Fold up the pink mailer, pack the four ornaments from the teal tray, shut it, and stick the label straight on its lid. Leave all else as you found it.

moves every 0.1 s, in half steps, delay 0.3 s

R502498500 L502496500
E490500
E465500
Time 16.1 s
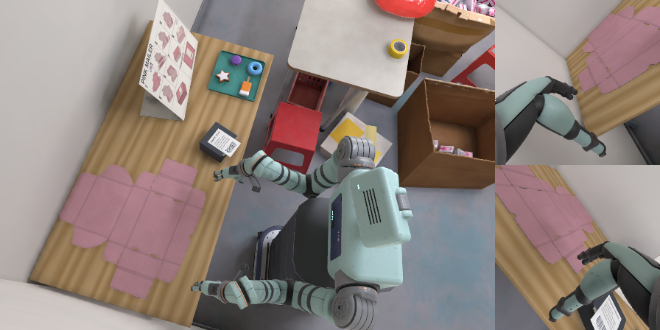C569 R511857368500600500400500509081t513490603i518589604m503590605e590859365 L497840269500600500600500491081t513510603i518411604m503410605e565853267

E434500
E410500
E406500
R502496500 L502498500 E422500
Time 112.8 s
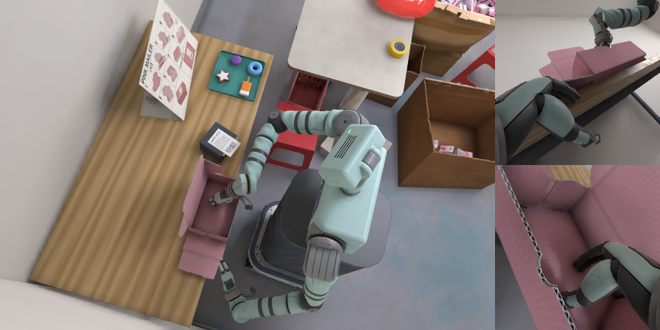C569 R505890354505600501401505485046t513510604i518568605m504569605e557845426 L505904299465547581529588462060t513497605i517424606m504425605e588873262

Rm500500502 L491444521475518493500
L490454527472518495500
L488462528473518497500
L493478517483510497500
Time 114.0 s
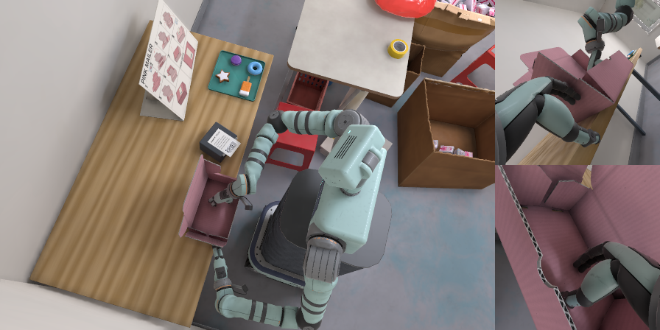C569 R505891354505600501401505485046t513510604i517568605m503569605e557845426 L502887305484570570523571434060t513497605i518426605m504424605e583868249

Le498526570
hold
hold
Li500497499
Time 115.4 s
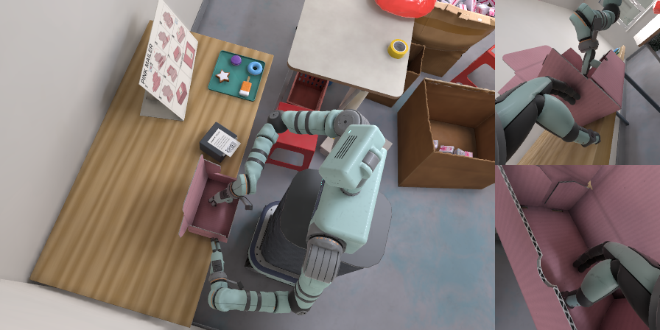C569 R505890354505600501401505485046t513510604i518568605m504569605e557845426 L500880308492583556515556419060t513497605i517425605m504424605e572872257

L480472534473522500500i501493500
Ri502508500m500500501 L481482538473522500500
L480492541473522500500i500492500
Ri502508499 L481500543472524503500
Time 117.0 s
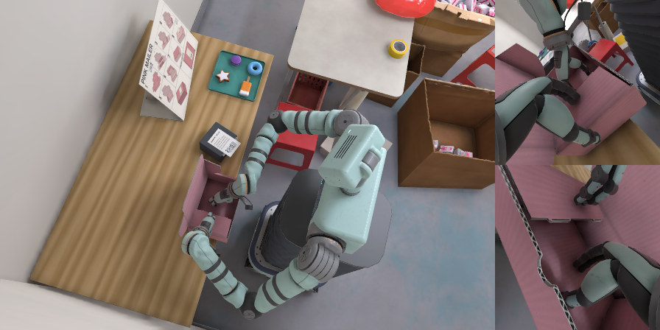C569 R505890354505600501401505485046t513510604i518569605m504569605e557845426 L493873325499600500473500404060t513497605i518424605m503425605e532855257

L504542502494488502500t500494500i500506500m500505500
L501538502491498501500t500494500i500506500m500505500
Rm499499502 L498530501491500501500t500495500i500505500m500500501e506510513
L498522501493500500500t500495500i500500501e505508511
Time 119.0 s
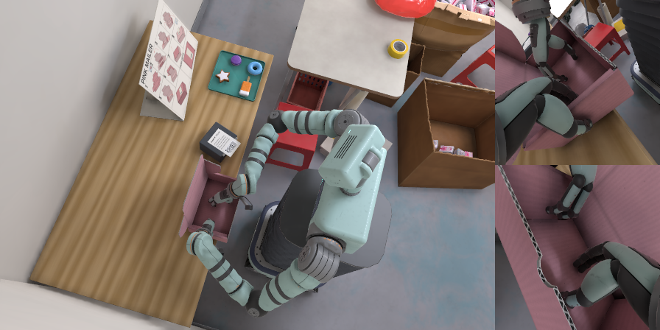C569 R505890354505600501401505485047t513510604i518569605m503569605e557845426 L493886323498599490482490402021t513477604i517444605m503442604e538860258

L498498497504500499500t502483494i499515495m500507498
Ri502505500 L498498497509500499500t502481494
L498496497509500499500
Ri501505501m500500502 L498496497509500499500t502480494i499516495m500508498
Rm500501502 L498496497510500497500t502479492i500518494m500509497
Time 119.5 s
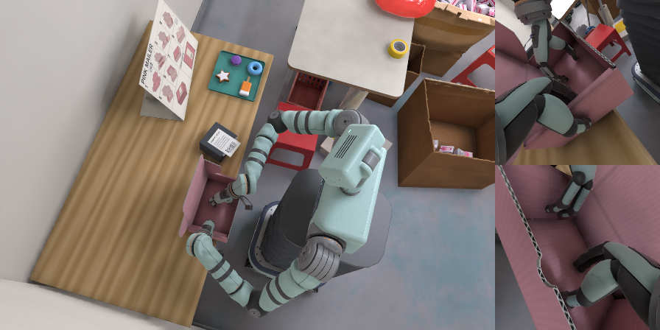C569 R505890354505600501401505485047t513510604i518569605m503568605e557845426 L493886323499600493482493402020t513476603i518444605m503442605e539860258

L498494497510500497500
L498494497510500497500t502477491i499520492m501510496
Ri501504500 L497494495509500499500t502476491i498519493m501509497
L498494494509500499500t502476490
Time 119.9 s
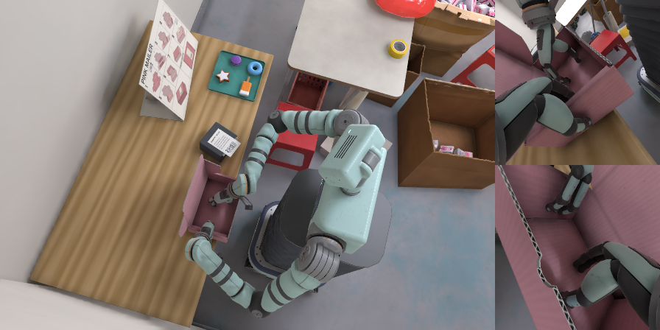C569 R505890354505600501401505485047t513510604i518569606m503569605e557845426 L493886322500600501481501402016t513474604i519446605m503444604e541861257

L498494497509498499500t502476489i500518492m500508497
Lt503476489i500517493m500507498
Rm500502501 L500494503503500500500i500516493
Lt502477489m500506498
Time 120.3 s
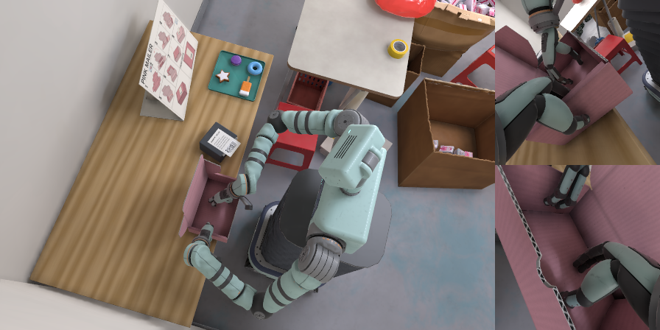C569 R505890354505600501401505485046t513510604i518569605m503568605e557845426 L493886321502600508482508402005t513469603i516453604m504450603e543862257

Lt502476489i501517493m500506498
Lt502475488m500507497
hold
L500498500t501477490i497514493m500506498
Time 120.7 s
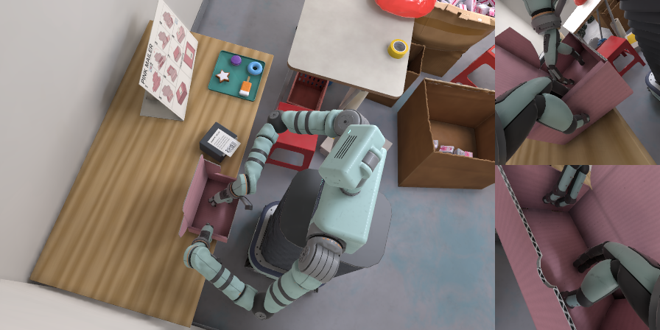C569 R505890354505600501401505485047t513510604i518569605m503568605e557845426 L493886321501600509482509402004t513469603i519453604m504451603e543862257

Ri501504500 L500502500t501480492i496512495m500504499
L502506499t500483493i496511495
Ri501503500 L500510497t500484494i496510496
Ri501502501m500502502 L498512497t501485495i499510496
L496516498t501487495m501504498
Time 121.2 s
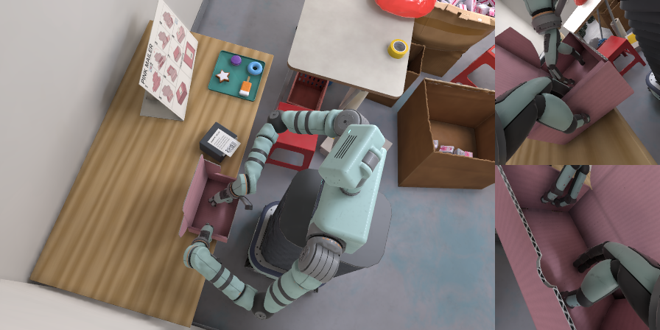C569 R505891354505600501401505485047t513510604i518570605m503569605e557845426 L493886321501600509482509402004t514469603i519454605m503451604e543862257

L496518498
Rm500501502 Lt501488496i500510496
Ri501500501
Li500509496m500504499
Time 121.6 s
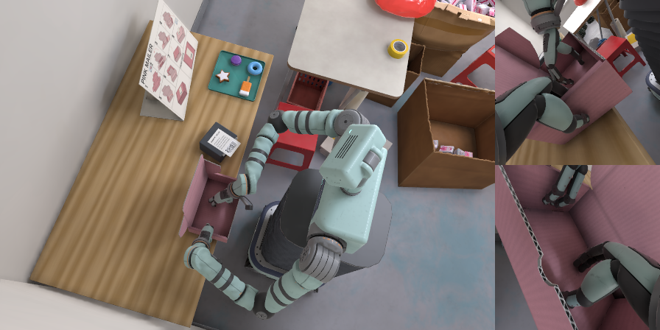C569 R505890354505600501401505485048t513510604i518570605m503570605e557845426 L493887321501600509482509402004t513469603i517453605m504451604e544862257

Rm500501502
Lt501488496
Ri501500500m500501501
Lt501489496
Ri500499500
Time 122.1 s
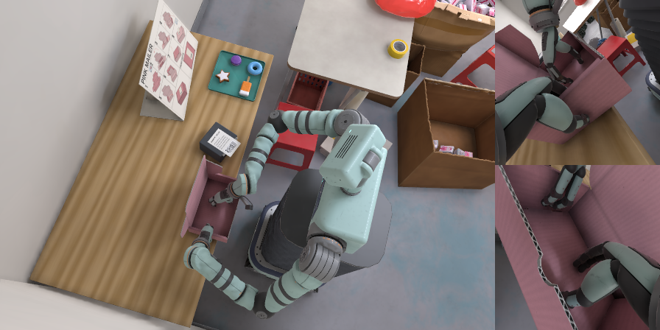C569 R505890354504600501401505485047t513510604i518570605m504569605e557845426 L493887321501600509482509402005t512469603i518453605m504451604e544862257

R501522504t500496500i500504500m499506501 L496508501t501486495i499511496m500505498
R489522515t500493500i500508500m499510501 L484508509t502484494i499512495m500506497e491504519
R474522526i500509500m499511501 L472508520e479502529
R462522537i500511500m499512501 L460506531e468498535
R457522540i499511500m499512501 L457504536e465494537
R462524537i499511500 L462504532e470494534
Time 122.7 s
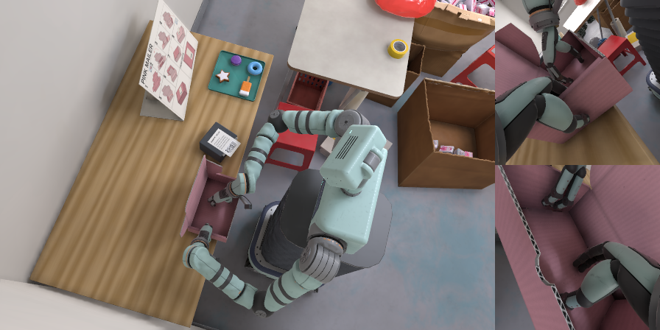C569 R503890356505600501401505484053t513505604i519570605m503571605e557844427 L490887322501600509482509402004t513469604i518453604m504451604e541863260

R472518530i498510499m500510501 L471504525
R484502519503502490500i498509499 L484504516
R487488509502504486500
R484482502503508476500i500498500
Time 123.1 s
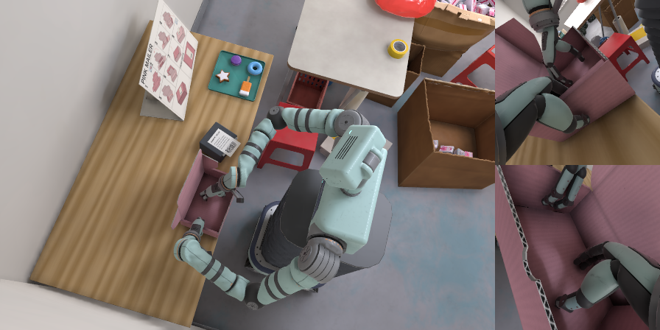C569 R496890362505600501401505484062t513503604i519577606m503577605e556842429 L483887328502600509482509402005t512470604i518454604m504451604e535861266

R482482498504510470500i501494500m500500501
R480484497504510470500i501494501m500494500
R482486496502508472500m500493499
R486490498501508474500
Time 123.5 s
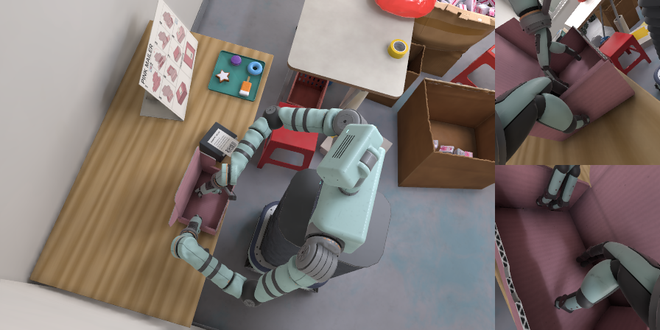C569 R492888363521598502403521489066t513503604i517579605m503583606e551837425 L482887329501600509482509402005t512470604i518454604m504451604e534861266

R490494500502506482500i500499500m500497499
R493502500501504492500m500499500
R496508501502502496500 Lt504483494i498510496m500507497
R498512501
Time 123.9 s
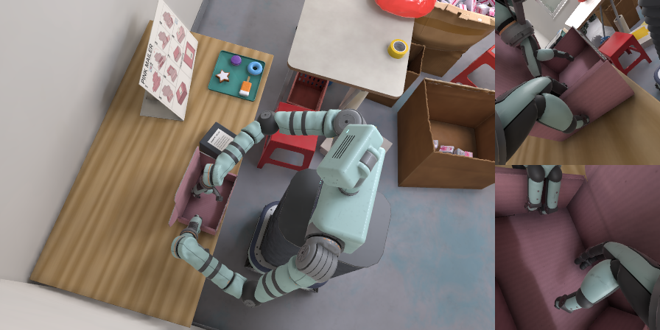C569 R489886362539592502408539495061t513503604i518576606m504576605e546832416 L482887329501600509482509402005t512469604i518454604m504451604e535861266

R501514502
R501512502499500498500m500502500 L502504499
hold
Rm500504500
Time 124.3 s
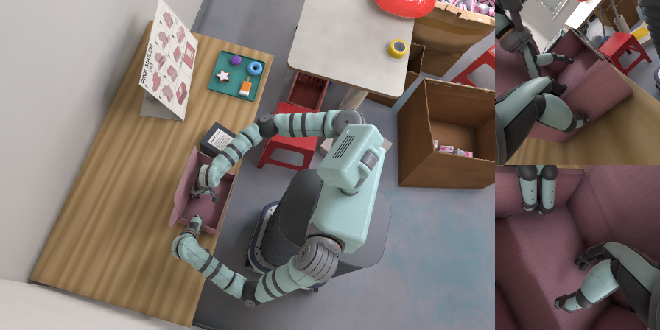C569 R488887362539592502408540496059t513503604i517574605m504574605e545832414 L482887329501600509482509402005t512469604i517453605m504451604e535861266

Ri501503500
L500502500497502500500t503489496i500507497m500505497
R504512502i501504500m499505499 L500500503491506501500t501497499i500502499m500501499
R504514502m499506499 L500490503486508500500t500501500i500499500m500499500
R504516502i501505500 L500470503488502496500t500501500i500498500m500498500
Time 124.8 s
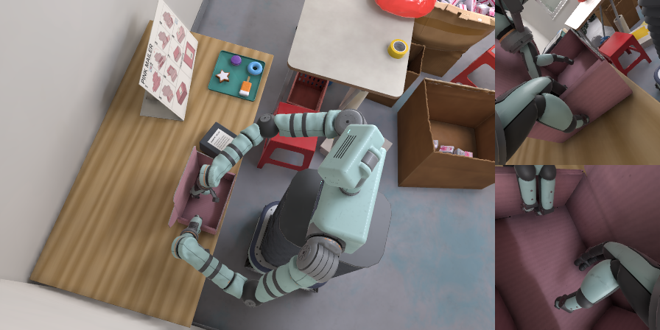C569 R488888362539592501408539496058t513503604i517573605m504573606e546832414 L482887329501600509482509402005t512469604i516453605m504451604e534861267

R504518502i502506500m500507499 L497446502491494491500t500502500i500498500m500498500
R505520504 L495418496494484485500t500502500i500498500m500497500
Ri502507500m500508499 L490412485497476478500t500507500i500493500m500493501e464452477
R504520502i502508500 L481454470500472476500t501513500i500487500m500489501
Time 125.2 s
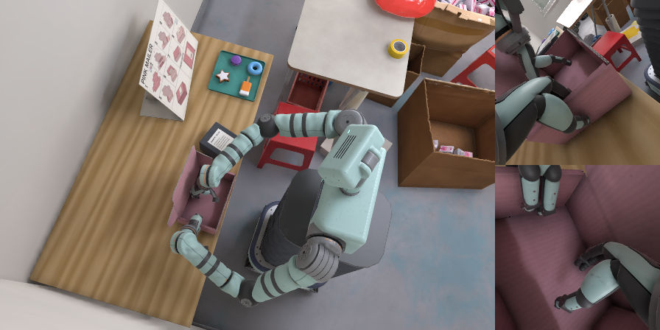C569 R488888361538592501408538496058t513503604i517573605m503573605e546833414 L482883329503600500479501402009t512472604i516451605m504449604e528856266

Rm499509499 L474494460503472476500t501517500i501482500m500484501
Ri502509500 L473506455503472476500
L472500454503472476500m499492500
Ri502510500m499510499 L474496453503472476500t500504500
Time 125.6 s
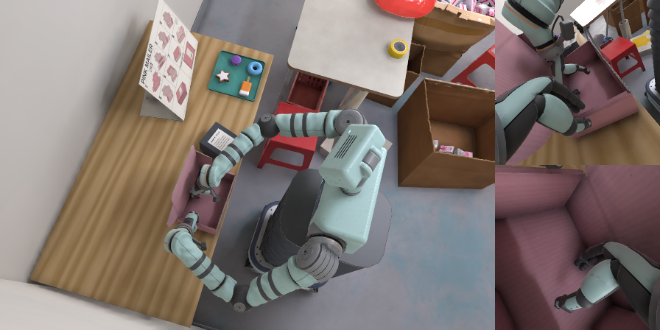C569 R488888362538593501407538496058t513503604i517573605m504573605e546833414 L479870324521598501500501400031t512482604i517439605m504438605e524848260

Ri502511500 L476496453503472476500
Ri503511500m499511499 L472498461503472476500
Ri503512499 L468498472504472478500
Rm500511499 L460500489508472480500
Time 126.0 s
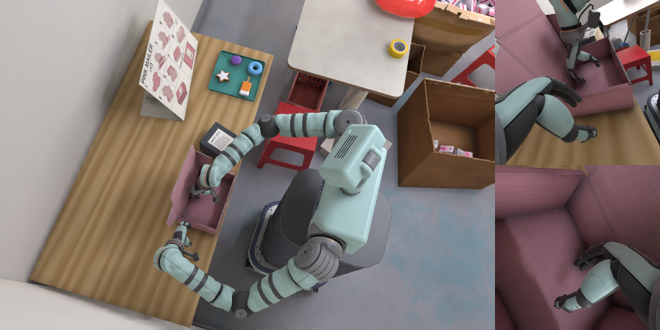C569 R488888362538593501407538496058t513503604i517573605m503573605e546833414 L475870315535593509519502402047t512490604i517431605m503430605e524845255

Ri503513499 L456502497510472480500
L457504494509470479500
Ri503514499m499511499 L458504493509472479500
L451500503510472480500
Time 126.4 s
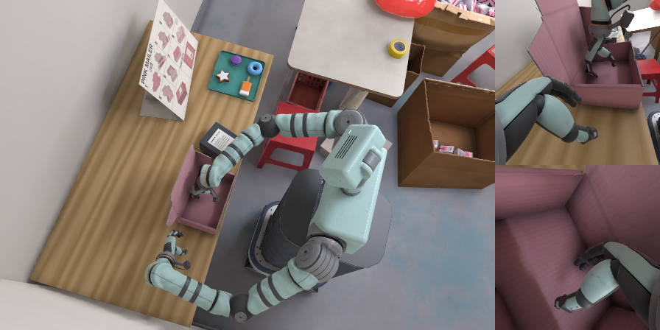C569 R488888362538593501407538496059t513503604i517573605m504575605e546833414 L468869310548585522540502408048t512491604i517431605m503430605e521843256

Ri504515498m499511499 L441494520512472482500
L426484541514472482500
Ri504516498 L427478559513476484500
Rm499511500 L453470572510486486500
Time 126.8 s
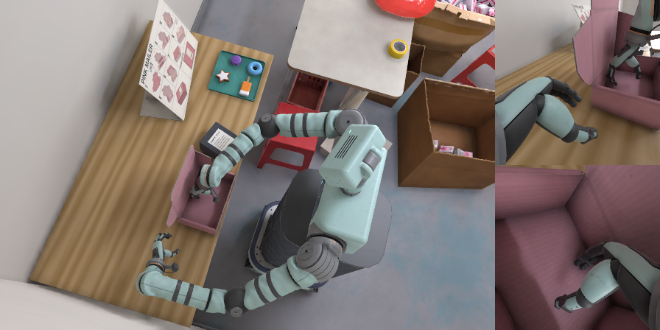C569 R488888362538593501407538496059t513503604i517573606m504575605e546833414 L458869311554574540559501419048t512491604i517431605m503430605e516839263

L485464575507492490500
R504522502i504517498 L516462567508494494500
Ri504517497 L541468544507494495500
Ri504518497 L559488500505492497500
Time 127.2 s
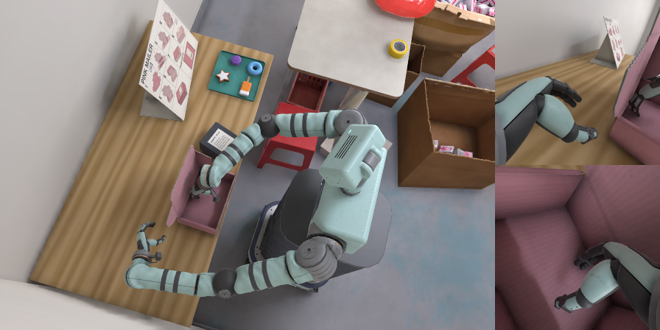C569 R488888362538593501407538496059t513503604i517573606m504576605e546833414 L446863324556563554570499428048t512491604i517431605m503430605e508833276

L568504471502488499500e570564426
Ri504518496 L569506483502484499500
Ri505519496m498510499 L561502510502482499500
L543500543502484499500t502506501
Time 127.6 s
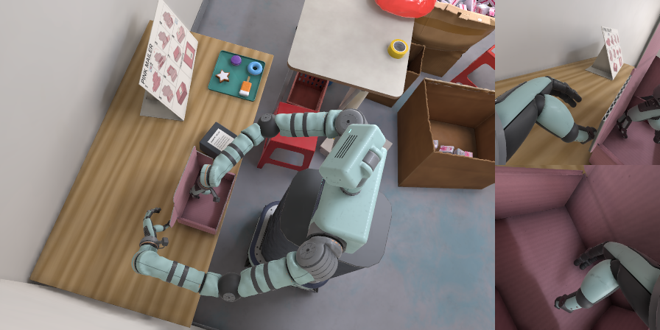C569 R488887362538593501407538496060t513503604i518574606m504576605e546833415 L456859330554559560574500433045t512488604i517431605m503430605e519845264

L523500560502486499500t503507501
L512502558
Ri505519496 L506502547t503504500
L501500526500498500500t503502500
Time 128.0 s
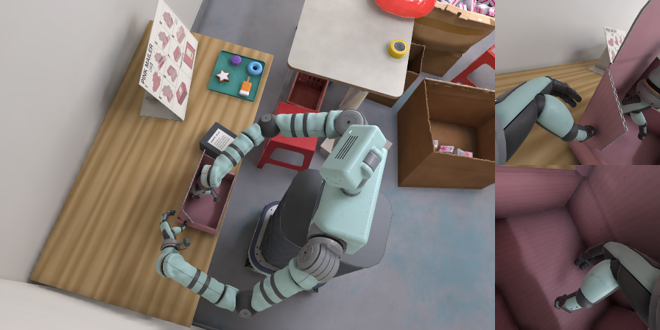C569 R489888362537593502407537496060t513503604i517574606m504576605e546833415 L468859334546559566582500443046t511489604i517431605m503430605e529853259

Lt503500500
Rm497510499
Ri505520495 Lt502498500
Lt501500500i500503500m500503500
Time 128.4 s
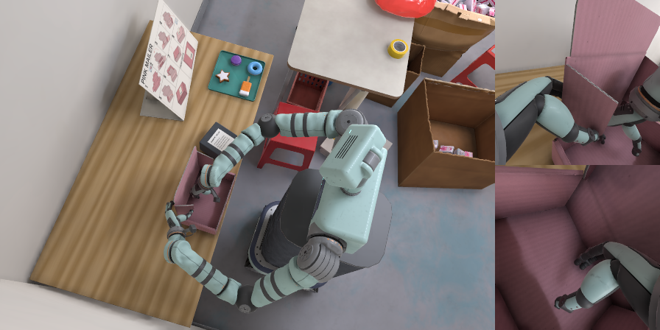C569 R489888362538593501407538496060t513503604i517574606m504576605e546833415 L469859342544559568584500445052t513495604i517431605m503430605e528854262

Ri506520495 L498502504t499500500i500505500m500505500
Rm498509500 L502504506
L503504508499502498500i500500501m500505500
Ri503514497m499508500 L503502508m500505500
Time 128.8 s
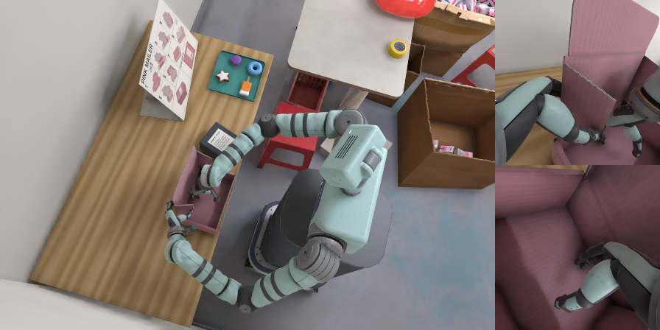C569 R489888361538593501407538496061t513503604i518577605m503577605e546833414 L469859342544559568584501445050t513494604i517432605m503431605e528854262

Ri502513498 L500500507i501500500m500499500
L497500507t502492500i500505499m500501499
Ri501512499 L495502506t502486499i500509498m500503499
Ri501512499m500508500 L492502506t502482499i500511499m500506499
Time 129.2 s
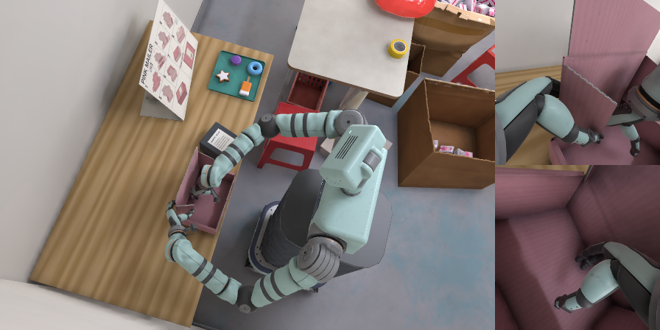C569 R488888361537593501407537496063t513503604i520580604m503577605e546833415 L470859343545559567583500445049t511495604i517432606m503436605e528854262

Ri501511499 L491500504i500510499
Ri500511498 L490500503t501487498i500513498m500509499
Ri500510498m500506499 L490500503t500489498i499513497m500509498
L490500503t500490498i499514497m500507499
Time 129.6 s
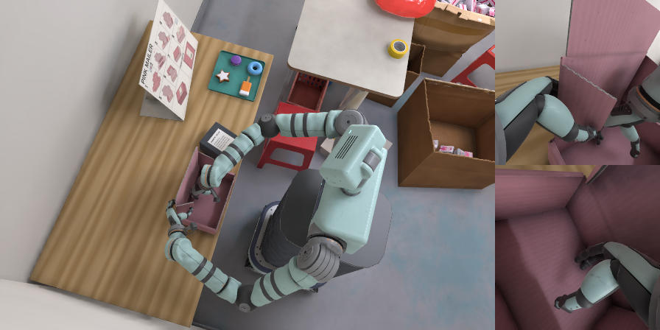C569 R488887361537593501407537496063t513503604i519579606m503577606e546833415 L470859344545559567583500445034t513485604i518438605m503439604e528854263

Ri499509498 L490500503t500490498i499512497m500506499
Rm501505499 L490500503t500491498i500511498
Ri499508498 L488500501t500492498m500504500
L488500501t500492498i500509498m501504500
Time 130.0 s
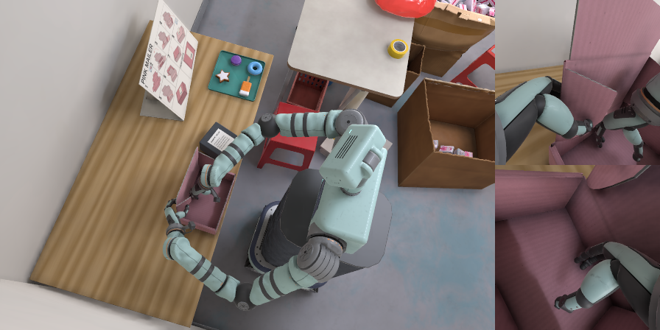C569 R488887361537593501407537496063t513503604i519579606m503577606e546833415 L468859345545559567583500445018t513477603i517446604m503446603e527853264

Ri498507498m501504499 L488500501t499493498i500509498m501504500
Ri498506498 L488500501t499493499m500504500
L491500501t499493499i500508498m500504500
Ri497505499 L493500500t499493498i500508497
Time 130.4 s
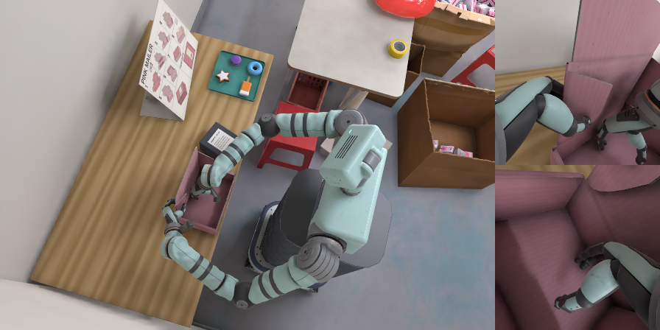C569 R488887361537593501407537496062t513503604i519578605m503577606e546833415 L467859345545559567583500445008t513472602i517451604m504451603e525853265

Lt499491497i499509497m500504499
Ri497504500 Lt499490497i499510497m500504499
hold
Ri497503501 Lm500504499
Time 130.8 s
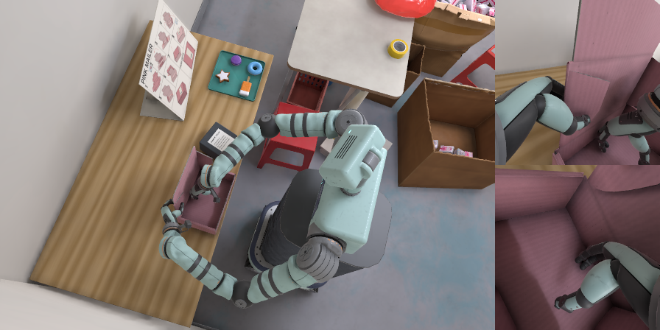C569 R488888361537593501407537496062t513503604i519578604m503576605e546833415 L465859345545559567583500445004t513471603i518453604m504455604e525852266

R498500501500500500500 Lt498489496i499511496m500505498
Lt498488496
Ri498501500 L500500500500500500500
Ri499500500m501501499
Ri500499500m501500499
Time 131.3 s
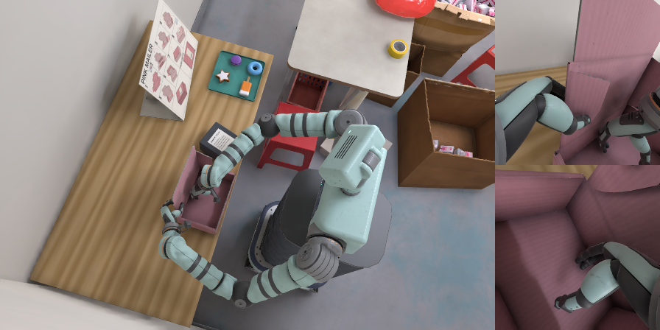C569 R488887361535594500406535495064t513503604i516579605m504579605e546833415 L465859345545559567583500445003t513471603i517454605m503456604e525852266

R503496500500500500500i500498501m500499500
Ri500497500
Ri501497500m499499501
Rm499498501
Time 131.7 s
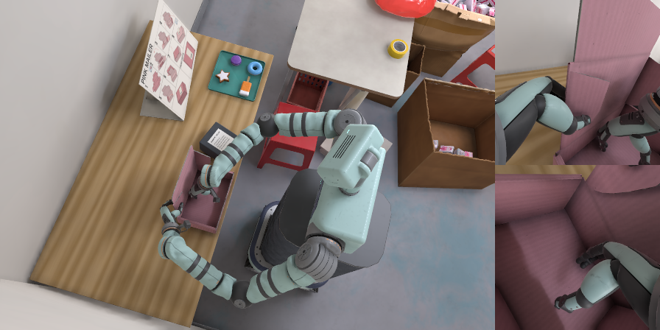C569 R488887361536593501407536495064t513503604i516580605m504578604e546833416 L465859345545559567583500445003t513472604i517455605m503457604e525852265

Rt500497500i501502500m500501500 Lt498490497i500507497
Rt500491500i501509500m500507500 L502502496502500499500t499497499i500502499m500501499
Rt500490500i501508500m500509500 L501502494t500501500i500499500m500499500
Lt500501500i500499500m500498500
